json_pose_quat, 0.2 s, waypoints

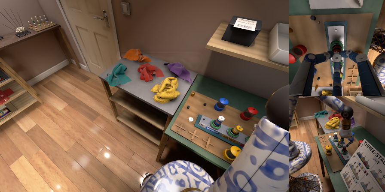R 468 -151 128, 0 0 -100, -84 54 0, 20, tips 0 -18 145, 16 9 145, -15 9 145. Base. Camera 4 191 682, 53 34 -78, 54 -84 0
{"arm": {"position": [0.468, -0.151, 0.128], "rotation": [0.000, 0.480, -0.877, 0.000], "gripper": 0.020, "thumb": [0.000, -0.018, 0.145], "index": [0.016, 0.009, 0.145], "middle": [-0.015, 0.009, 0.145]}, "base": [0.000, 0.000, 0.000]}

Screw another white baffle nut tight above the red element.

{"arm": {"position": [0.469, -0.150, 0.129], "rotation": [0.002, 0.430, -0.903, 0.004], "gripper": 0.005, "thumb": [0.000, 0.001, 0.135], "index": [-0.008, -0.004, 0.129], "middle": [0.006, -0.006, 0.131]}}
